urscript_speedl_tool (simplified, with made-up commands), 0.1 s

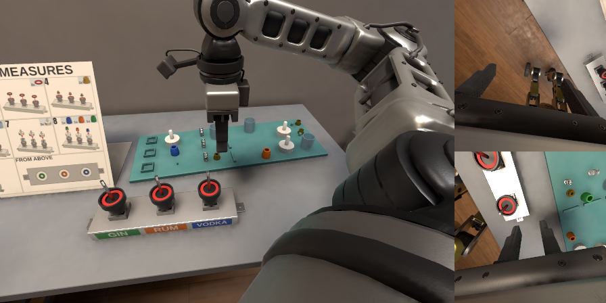R -12 235 311, -1 100 0, -8 0 100, 32. L -473 105 10, 0 100 0, 68 0 74, 110. Base. Head -47 41. Camera 1283, 0 65 76, 100 0 0

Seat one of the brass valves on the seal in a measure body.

right: speedl(in_tool([-0.032, 0.250, 0.134, -0.05, 0.01, -0.68]), a=5)
right: rq_move(181)
left: speedl(in_tool([0.000, 0.000, 0.000, 0.00, 0.00, 0.00]), a=5)
left: rq_move(0)
set_base([0.000, 0.000, 0.00])
set_head([0.00, 0.00])
